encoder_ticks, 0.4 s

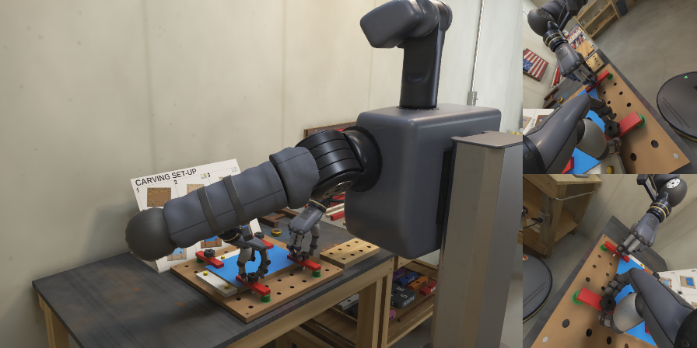R joints 48 36 -71 106 75 -59 -33, 414 -28 53, 1 0 -100, -4 100 0, 35, tips 16 22 124, 23 72 126, 5 71 125, -10 42 57, -22 42 52. L joints 47 62 -74 115 87 -49 -43, 389 173 53, -1 1 -100, -9 100 1, 35, tips 15 -22 124, 24 -71 125, 6 -72 125, -10 -42 59, -22 -41 54. Torso joints 790. Base. Camera -507 762 628, 79 -55 -26, -57 -82 0
2590,2457,1244,3258,2901,1373,1670,35,16,22,124,23,72,126,5,71,125,-10,42,57,-22,42,52,2585,2752,1211,3359,3042,1486,1561,35,15,-22,124,24,-71,125,6,-72,125,-10,-42,59,-22,-41,54,790,0,0,2048

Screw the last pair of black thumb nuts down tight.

2672,2357,1208,3088,3122,1172,1209,35,15,22,124,24,72,125,6,71,125,-10,41,63,-22,40,57,2299,2745,1446,3510,2520,1462,2254,36,15,-22,125,24,-72,125,6,-72,125,-10,-41,64,-21,-39,59,790,0,0,2048
